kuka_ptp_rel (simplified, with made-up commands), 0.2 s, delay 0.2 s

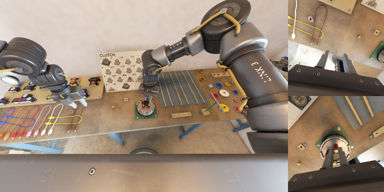R joints 106 -2 -125 99 -53 11 28, 478 -29 112, 0 0 -100, -32 -95 0, 18. L joints 118 54 -120 135 -74 6 0, 386 345 193, 0 0 -100, 22 -98 0, 43. Torso joints 758. Base. Head 0 54. Camera 123 0 640, 58 0 -81, 0 -100 0

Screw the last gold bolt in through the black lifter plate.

R: PTP_REL {A1 0.27, A2 0.07, A3 -0.80, A4 0.29, A5 1.29, A6 -0.12, A7 -24.20}
L: PTP_REL {A1 -0.12, A2 -0.07, A3 -0.03, A4 -0.03, A5 0.06, A6 -0.11, A7 0.04}
